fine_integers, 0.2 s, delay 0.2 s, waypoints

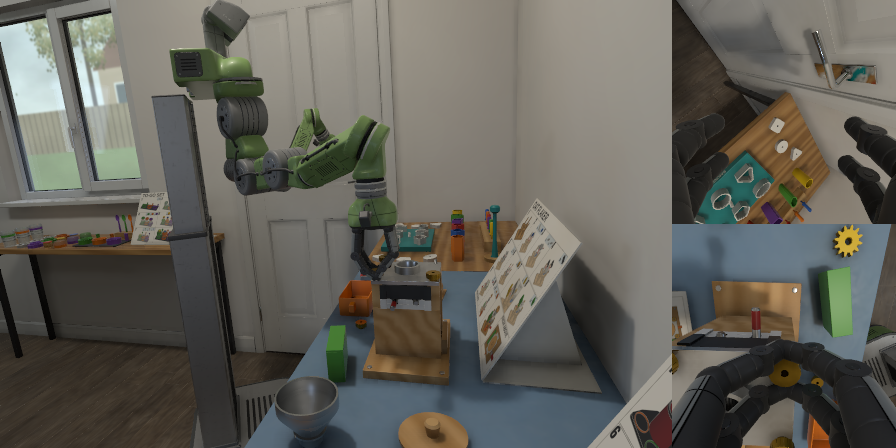R 292 -681 194, 2 -1 -100, -90 45 -2, 0, tips 19 -3 145, 18 3 145, -18 4 145, -18 -2 144. L 513 429 328, 52 27 -81, 72 38 59, 98, tips 19 57 147, 18 -57 147, -18 -57 147, -18 57 147. Base. Camera 49 -1425 466, 21 95 -21, 97 -24 -8
29150,-68068,19437,-16480,26617,-218,0,1912,-267,14537,1842,303,14456,-1842,405,14534,-1842,-155,14386,51263,42920,32835,14014,23303,7553,9772,1883,5698,14658,1842,-5675,14690,-1842,-5660,14702,-1842,5670,14671,0,0,0

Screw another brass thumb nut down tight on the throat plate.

29150,-68068,19456,-2027,31188,-146,34,1826,3093,11903,1842,-4158,10479,-1842,-4070,10449,-1842,4065,10529,51254,42964,32825,14005,23328,7479,9803,1878,5713,14655,1842,-5708,14686,-1842,-5691,14698,-1842,5701,14668,3,70,8
